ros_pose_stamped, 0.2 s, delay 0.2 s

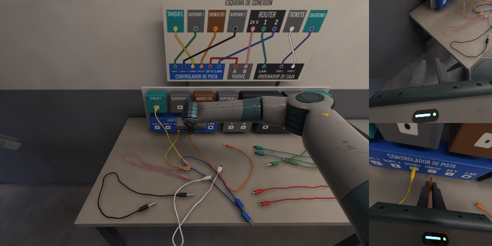R 768 -28 71, 57 0 -82, 1 -100 1, 10. L 502 556 244, 47 -33 -82, -57 -82 0, 30. Base. Head 0 36. Camera 140 2 590, 81 0 -59, 0 -100 0
right_pose: {position: {x: 0.7685, y: -0.0282, z: 0.0710}, orientation: {x: 0.954, y: 0.003, z: 0.301, w: 0.002}}
right_gripper: {position: 0.0102}
left_pose: {position: {x: 0.5025, y: 0.5557, z: 0.2441}, orientation: {x: 0.911, y: -0.282, z: 0.286, w: 0.091}}
left_gripper: {position: 0.0296}
base: {forward: 0.0000, left: 0.0000, turn_left: 0.000}
head: {pan: -0.002, tilt: 0.628}

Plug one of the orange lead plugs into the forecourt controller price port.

right_pose: {position: {x: 0.7816, y: -0.0279, z: 0.0704}, orientation: {x: 0.953, y: 0.004, z: 0.303, w: -0.001}}
right_gripper: {position: 0.0004}
left_pose: {position: {x: 0.5024, y: 0.5556, z: 0.2444}, orientation: {x: 0.911, y: -0.282, z: 0.286, w: 0.091}}
base: {forward: 0.0001, left: 0.0000, turn_left: 0.000}
